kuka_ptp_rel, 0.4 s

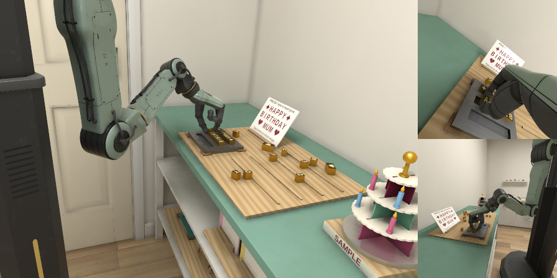R joints -19 -1 119 -30 -85 40, 553 66 53, 11 -4 -99, 88 -45 12, 7, tips 20 38 148, 21 74 150, 8 54 75, -13 52 68. Torso joints 635. Base. Camera -246 -674 452, 68 63 -38, 70 -71 6

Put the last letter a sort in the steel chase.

PTP_REL {A1 0.30, A2 0.30, A3 -0.49, A4 0.75, A5 -0.54, A6 -0.23}
GRIP(0.0)
